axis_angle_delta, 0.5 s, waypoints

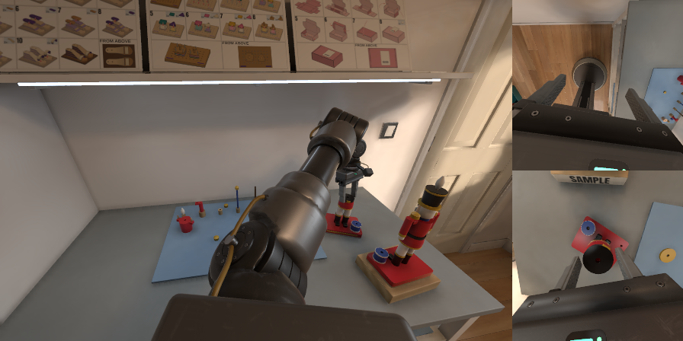R -261 -779 167, -10 14 -98, 81 59 0, 63. L 456 -24 504, 0 0 -100, 0 -100 0, 110. Base. Head -85 28. Camera 58 -91 635, 8 -88 -47, -100 -9 0

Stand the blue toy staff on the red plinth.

right position: 0.7 -0.2 2.7; rotation: 0.02 0.01 1.00 1.0; gripper: 6.0
left position: 0.0 0.0 0.0
base: 0.0 0.0 0.0
